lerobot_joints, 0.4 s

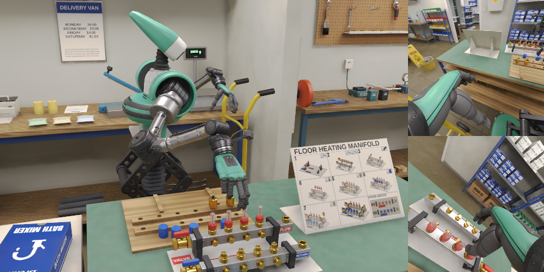R joints -45 41 86 96 37 -82 32, 79 -790 199, -2 -5 -100, 9 -100 4, 61, tips 15 9 125, 24 84 126, 7 85 126, -10 40 66, -22 39 60. L joints 45 45 -33 129 89 -76 26, 336 22 263, -39 -38 -84, -66 75 -3, 96, tips 15 12 123, 21 -106 124, 4 -106 125, -13 -107 122, -28 -104 102. Torso joints 296. Base. Camera -313 -1709 724, 29 90 -31, 95 -30 1
{"right_j1.pos": -45.4, "right_j2.pos": 40.6, "right_j3.pos": 86.1, "right_j4.pos": 96.3, "right_j5.pos": 37.1, "right_j6.pos": -82.5, "right_j7.pos": 32.3, "right_grip.pos": 63, "right_thumb_x.pos": 14.8, "right_thumb_y.pos": 8.8, "right_thumb_z.pos": 124.5, "right_index_x.pos": 23.9, "right_index_y.pos": 84.3, "right_index_z.pos": 125.5, "right_middle_x.pos": 6.7, "right_middle_y.pos": 84.6, "right_middle_z.pos": 125.6, "right_ring_x.pos": -9.7, "right_ring_y.pos": 40.2, "right_ring_z.pos": 66.1, "right_little_x.pos": -21.6, "right_little_y.pos": 38.8, "right_little_z.pos": 59.8, "left_j1.pos": 45.0, "left_j2.pos": 44.8, "left_j3.pos": -33.0, "left_j4.pos": 128.6, "left_j5.pos": 88.9, "left_j6.pos": -76.0, "left_j7.pos": 26.5, "left_grip.pos": 100, "left_thumb_x.pos": 15.1, "left_thumb_y.pos": 12.0, "left_thumb_z.pos": 123.1, "left_index_x.pos": 21.1, "left_index_y.pos": -105.7, "left_index_z.pos": 124.2, "left_middle_x.pos": 4.0, "left_middle_y.pos": -106.2, "left_middle_z.pos": 125.3, "left_ring_x.pos": -12.5, "left_ring_y.pos": -106.9, "left_ring_z.pos": 121.5, "left_little_x.pos": -28.1, "left_little_y.pos": -104.4, "left_little_z.pos": 102.2, "t1.pos": 296.4, "forward.pos": 0.0, "left.pos": 0.0, "turn_left.pos": 0.0}

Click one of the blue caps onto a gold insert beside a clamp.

{"right_j1.pos": -45.8, "right_j2.pos": 21.1, "right_j3.pos": 92.7, "right_j4.pos": 115.4, "right_j5.pos": 35.5, "right_j6.pos": -90.1, "right_j7.pos": 35.4, "right_grip.pos": 63, "right_thumb_x.pos": 14.9, "right_thumb_y.pos": 9.4, "right_thumb_z.pos": 124.5, "right_index_x.pos": 23.9, "right_index_y.pos": 84.5, "right_index_z.pos": 125.5, "right_middle_x.pos": 6.6, "right_middle_y.pos": 84.7, "right_middle_z.pos": 125.7, "right_ring_x.pos": -9.8, "right_ring_y.pos": 40.3, "right_ring_z.pos": 65.3, "right_little_x.pos": -21.3, "right_little_y.pos": 39.2, "right_little_z.pos": 59.5, "left_j1.pos": 45.0, "left_j2.pos": 44.8, "left_j3.pos": -33.0, "left_j4.pos": 128.6, "left_j5.pos": 88.9, "left_j6.pos": -76.0, "left_j7.pos": 26.5, "left_grip.pos": 100, "left_thumb_x.pos": 15.1, "left_thumb_y.pos": 12.0, "left_thumb_z.pos": 123.1, "left_index_x.pos": 21.1, "left_index_y.pos": -105.7, "left_index_z.pos": 124.2, "left_middle_x.pos": 4.0, "left_middle_y.pos": -106.2, "left_middle_z.pos": 125.3, "left_ring_x.pos": -12.5, "left_ring_y.pos": -106.9, "left_ring_z.pos": 121.5, "left_little_x.pos": -28.1, "left_little_y.pos": -104.4, "left_little_z.pos": 102.2, "t1.pos": 296.3, "forward.pos": -0.1, "left.pos": 0.1, "turn_left.pos": 0.0}
